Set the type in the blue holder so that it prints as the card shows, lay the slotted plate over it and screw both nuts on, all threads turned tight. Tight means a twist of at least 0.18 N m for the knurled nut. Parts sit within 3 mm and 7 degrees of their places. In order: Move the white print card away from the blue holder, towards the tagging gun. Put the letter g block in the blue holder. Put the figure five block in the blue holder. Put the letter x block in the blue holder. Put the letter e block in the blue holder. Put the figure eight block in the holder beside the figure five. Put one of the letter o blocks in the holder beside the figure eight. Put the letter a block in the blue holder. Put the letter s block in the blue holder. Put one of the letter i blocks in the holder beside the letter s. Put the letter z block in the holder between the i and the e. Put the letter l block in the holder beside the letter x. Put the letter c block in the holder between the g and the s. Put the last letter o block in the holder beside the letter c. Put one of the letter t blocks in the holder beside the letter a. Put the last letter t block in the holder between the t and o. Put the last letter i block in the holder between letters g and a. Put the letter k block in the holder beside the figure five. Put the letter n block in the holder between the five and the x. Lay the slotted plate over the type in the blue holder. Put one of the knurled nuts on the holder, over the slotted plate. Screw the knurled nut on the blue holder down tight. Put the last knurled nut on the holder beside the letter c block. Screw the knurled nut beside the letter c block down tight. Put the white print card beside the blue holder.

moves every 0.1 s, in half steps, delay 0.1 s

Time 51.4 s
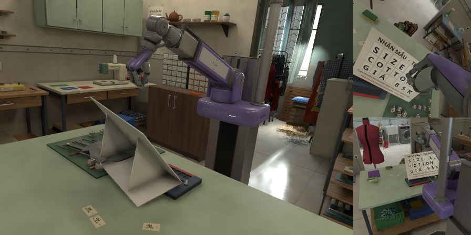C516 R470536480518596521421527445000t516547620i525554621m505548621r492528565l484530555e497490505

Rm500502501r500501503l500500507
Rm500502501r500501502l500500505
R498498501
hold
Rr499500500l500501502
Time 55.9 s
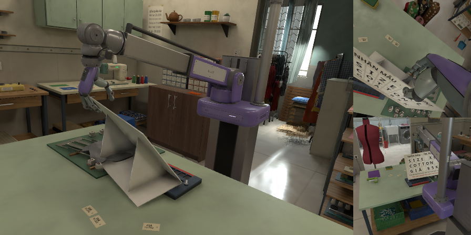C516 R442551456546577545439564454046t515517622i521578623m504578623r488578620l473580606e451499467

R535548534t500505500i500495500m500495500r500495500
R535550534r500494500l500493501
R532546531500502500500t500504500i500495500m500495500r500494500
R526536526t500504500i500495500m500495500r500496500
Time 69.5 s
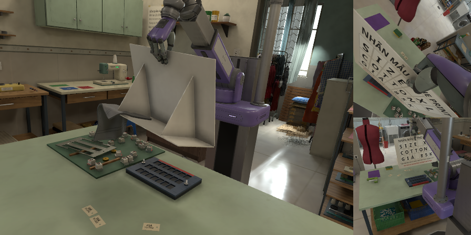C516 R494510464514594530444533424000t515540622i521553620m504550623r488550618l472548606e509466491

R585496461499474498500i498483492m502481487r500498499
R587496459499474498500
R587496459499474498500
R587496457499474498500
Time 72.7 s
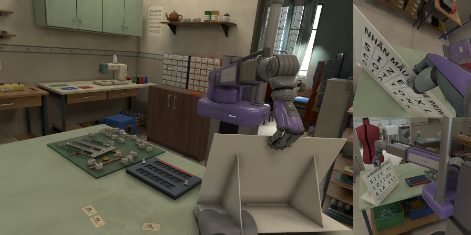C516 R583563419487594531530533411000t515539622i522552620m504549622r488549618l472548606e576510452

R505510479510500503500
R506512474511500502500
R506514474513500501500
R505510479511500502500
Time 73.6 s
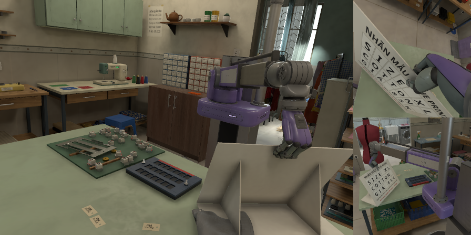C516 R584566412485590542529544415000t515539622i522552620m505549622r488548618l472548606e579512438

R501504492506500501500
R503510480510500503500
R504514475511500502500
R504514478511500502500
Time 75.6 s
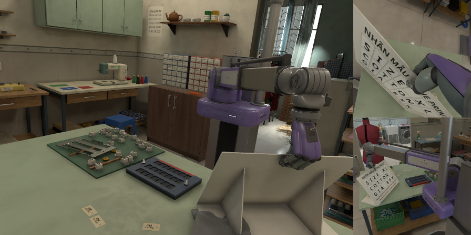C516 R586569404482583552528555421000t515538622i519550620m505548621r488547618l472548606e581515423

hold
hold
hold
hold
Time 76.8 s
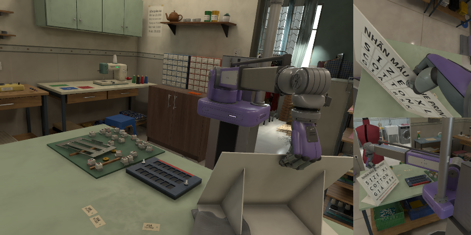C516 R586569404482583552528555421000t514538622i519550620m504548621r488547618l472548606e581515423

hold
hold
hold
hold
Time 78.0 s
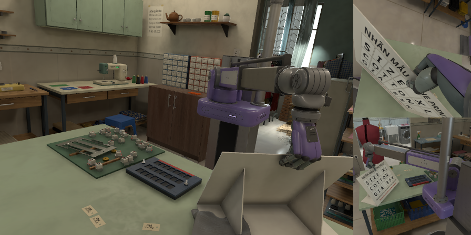C516 R586569404482583552528555421000t514538622i518550619m504548622r488546618l472548606e581515423

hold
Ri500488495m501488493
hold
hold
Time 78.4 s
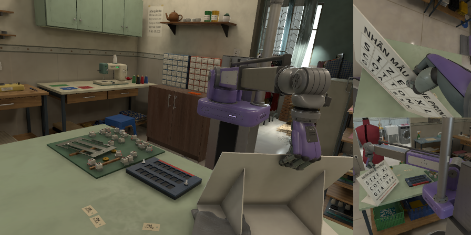C516 R586569404482583552528555421000t515538622i521550620m504548621r488546618l472548606e581515423

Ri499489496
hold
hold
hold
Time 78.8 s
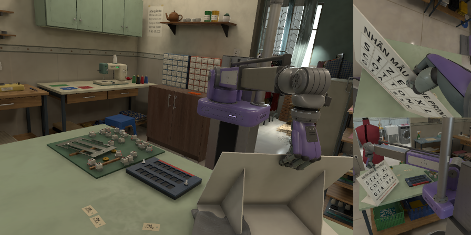C516 R586569404482583552528555421000t515538622i521551620m504548621r488546618l472548606e581515423

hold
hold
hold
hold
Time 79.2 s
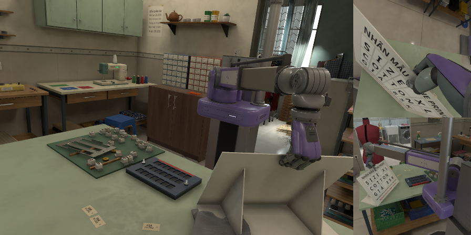C516 R586569404482583552528555421000t515538622i521551620m504548621r488546618l472548606e581515423

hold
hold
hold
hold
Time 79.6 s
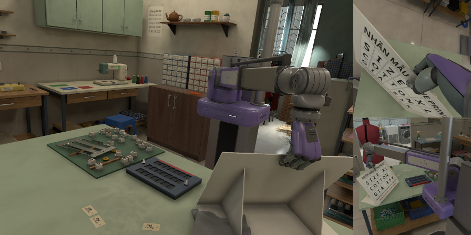C516 R586569404482583552528555421000t515538622i521551620m504548621r488546618l472548606e581515423

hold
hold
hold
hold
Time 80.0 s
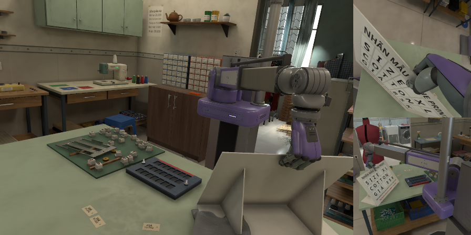C516 R586569404482583552528555421000t515538622i521551620m504548621r488546618l472548606e581515423

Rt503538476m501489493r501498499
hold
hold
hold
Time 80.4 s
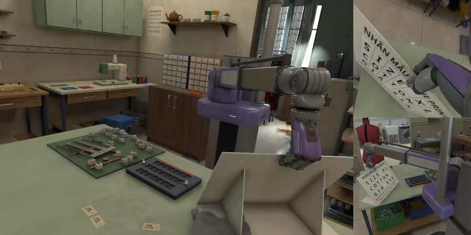C516 R586569404482583552528555421000t515538622i521551620m504548621r488546618l472548606e581515423

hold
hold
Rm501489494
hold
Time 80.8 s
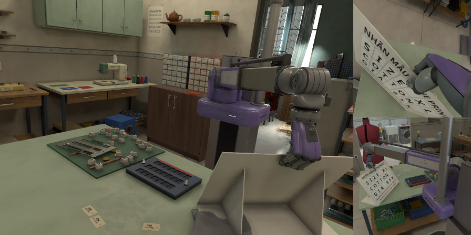C516 R586569404482583552528555421000t515538622i521551620m504548621r488546618l472548606e581515423

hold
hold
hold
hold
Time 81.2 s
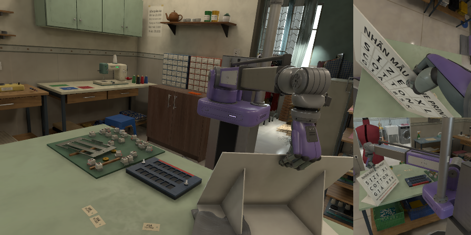C516 R586569404482583552528555421000t515538622i521551620m505549622r488546618l472548606e581515423

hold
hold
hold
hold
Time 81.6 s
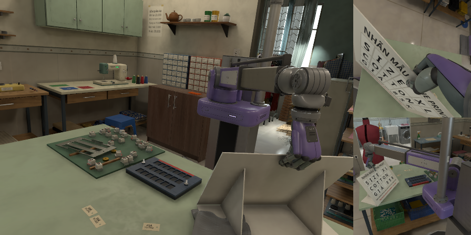C516 R586569404482583552528555421000t515538622i521551620m505549622r488546618l472548606e581515423

hold
hold
hold
hold
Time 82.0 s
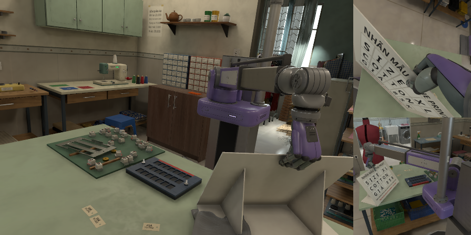C516 R586569404482583552528555421000t515538622i521551620m505549622r488546618l472548606e581515423

hold
hold
hold
Rt504538476i499490496r500497498
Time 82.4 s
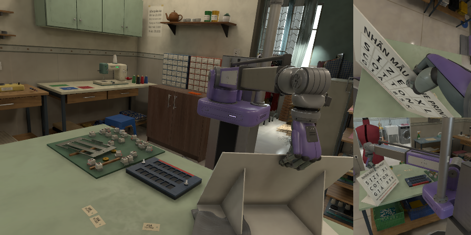C516 R586569404482583552528555421000t515538622i521551620m505549622r488546618l472548606e581515423

hold
hold
Ri500489495
hold
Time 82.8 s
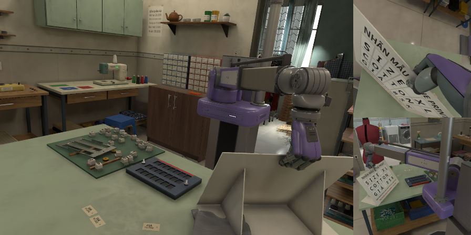C516 R586569404482583552528555421000t515539622i520551620m505549622r488546617l472548606e581515423

hold
Rt503538476i498491497
hold
hold
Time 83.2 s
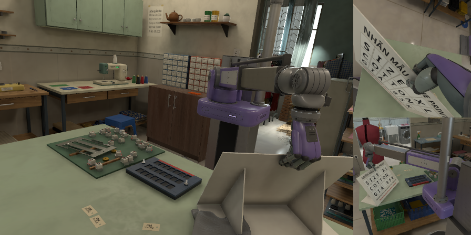C516 R586569404482583552528555421000t516539622i523552620m505549622r488546617l472548606e581515423

hold
hold
hold
hold
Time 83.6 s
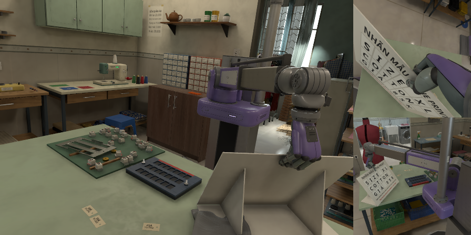C516 R586569404482583552528555421000t515539622i523552620m505549622r488547617l472548606e581515423

hold
Rt504538476i498490496
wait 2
R499504506
R499502506
R498500504
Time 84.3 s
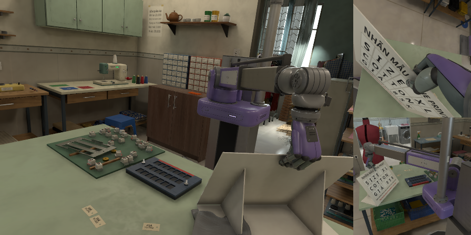C516 R586569404482583552528555421000t516539622i522552620m505549622r488547617l472548606e581515423

R496500505t502530484i498492497m500491495
Rt500511496i499497499m500497499r500499500
Rt500499500i501500500m499500500r500501500
Ri501501500m498500500l500501500
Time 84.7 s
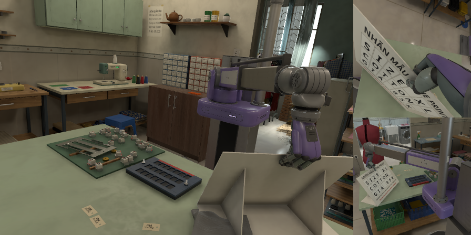C516 R586569404482583552528555421000t516539622i522552620m508550622r488547618l472548606e581514424

R498500504t500500499m500501499r500501500l500502500
Rt499500499i500501500m500501499r500502500
Rt499498500i500503501m500503500r500503500l500503501
Rt499495500i499508502m499507501r500507500l500508502
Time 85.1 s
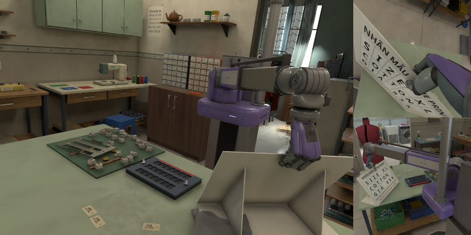C516 R586569404483583552528555421002t516536622i523554621m506551622r488549618l472550606e581515424

Rt499492500i499511502m499511501r500511501l499512502
Rt500491500i499511502m499511501r500514501l499516501
Rt500491500i499510500m499512500r500515501l500511500
Rt500495500i499506500l501506500
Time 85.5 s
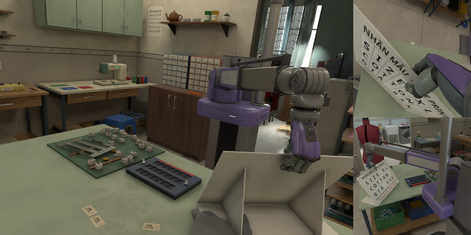C516 R586569404483584552528555421022t515527622i522566623m505563623r488562619l471565608e581515424

Rt500499500r500506501l501506500
hold
hold
hold
R501496502t500499500i500501500m500502500r500501500l500502500
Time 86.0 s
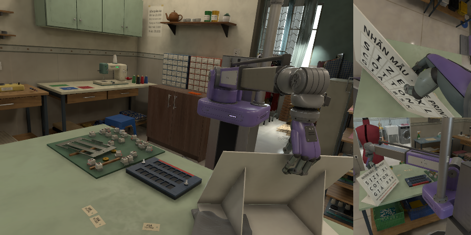C516 R586569404483584552528555421030t515525622i521570623m504570623r487570620l472572608e581515424

R503484493t500496500i500504500m500505500r500505500l500505499
R504468485t500495500i500504500
R508452474
R511440467
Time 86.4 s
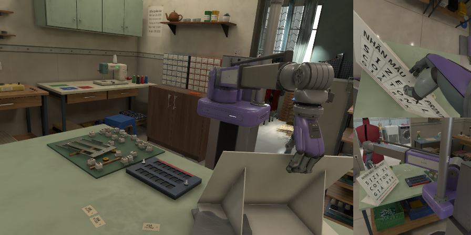C516 R587565402483584552528555421038t515521622i521574623m504574623r487575620l472577607e582512422

R511422465
R503410470
R468416496496508498500
R425434522492518496500
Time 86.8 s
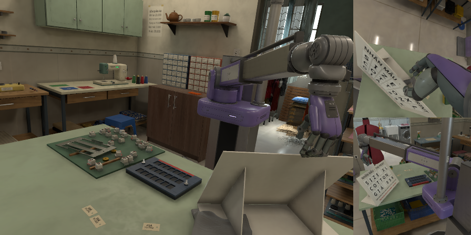C516 R588549395483584552527555421040t515520622i521575623m504575623r487575620l472577607e583499415

R395460542490524497500
R385484549489524498500
R384498552487524499500
R381500554487526499500
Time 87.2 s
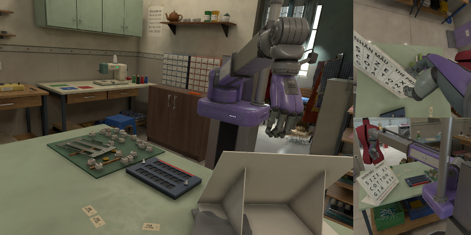C516 R567543403493588547515548413040t515520622i521575623m504575623r487575620l472577607e566491425

R382498556487526499500
R383496560488526501500
R387496562488526501500
R390498563487526502500
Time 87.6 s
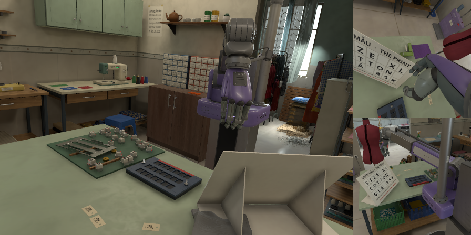C516 R543543414502592539498539408040t515520622i521575623m504575623r487575620l472577607e545492442

R389498565488526504500
R391498567488526504500
R392498569488524504500
R392498573488524504500
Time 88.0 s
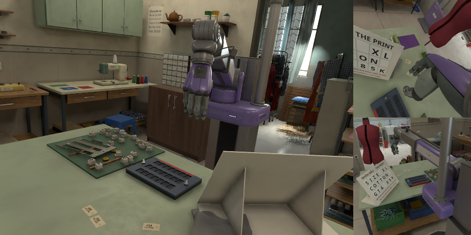C516 R520543426508595530480531407040t515520622i521575623m504575623r487575620l472577607e528493459

R394498575489526505500
R396498578489526505500
R399498578489526505500
R400500580490526507500
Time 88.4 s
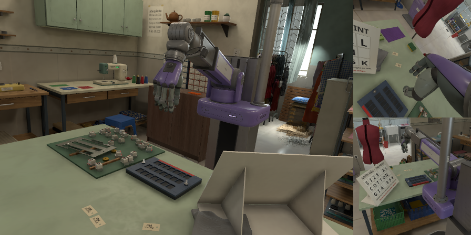C516 R498543441510598520462522410040t515520622i521575623m504575623r487575620l472577607e514495477

R403506580489526508500
R407516583489526508500
R409526583491526509500
R414536582491526509500
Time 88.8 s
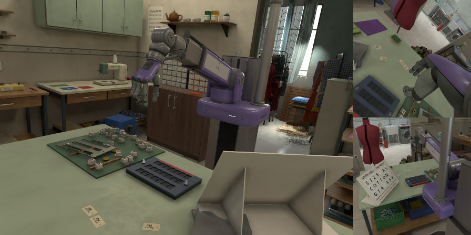C516 R478545458508599510445513417040t515520622i521575623m504575623r487575620l472577607e502498495

R417552580491524509500
R423564578491524509500
R436574569494520509500
R448582558496518508500
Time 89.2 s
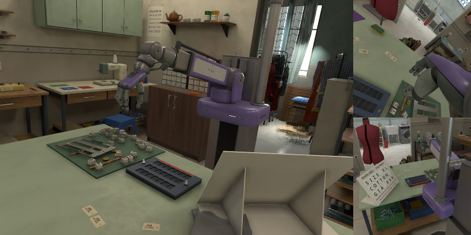C516 R461557474504600502431505428040t515520622i521575623m504575623r487575620l472577607e494509510

R462584543496512505500
R474580529498508504500
R487568517500506503500
R494554509
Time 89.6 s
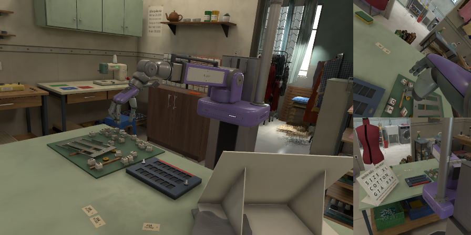C516 R454574481501600500425501434040t515520622i521575623m504575623r487575620l472577607e491523519

R498530504
hold
R501500502
hold
hold
